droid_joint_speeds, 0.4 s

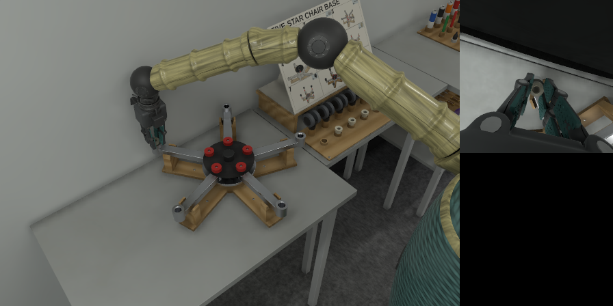R joints 120 -1 27 57 -29 -63 45, 980 -19 119, 11 -3 -99, -30 -95 -1, 21. Torso joints 531. Camera 192 629 1033, 43 -56 -71, -82 -57 -4

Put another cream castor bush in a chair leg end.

[0.00, 0.00, 0.00, 0.00, 0.00, 0.00, 0.00, 0.70, 0.000]
